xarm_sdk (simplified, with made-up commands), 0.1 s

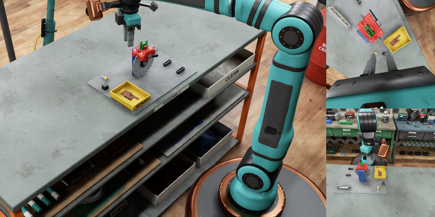R 599 158 198, 1 3 -100, -93 37 0, 28. Camera -399 1029 1071, 51 -54 -67, -70 -71 4
arm.set_servo_cartesian([599.3, 158.4, 198.3, -179.9, 1.7, -111.9])
arm.set_gripper_position(213)

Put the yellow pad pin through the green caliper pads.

arm.set_servo_cartesian([620.5, 199.3, 159.0, -179.9, 4.6, -142.2])
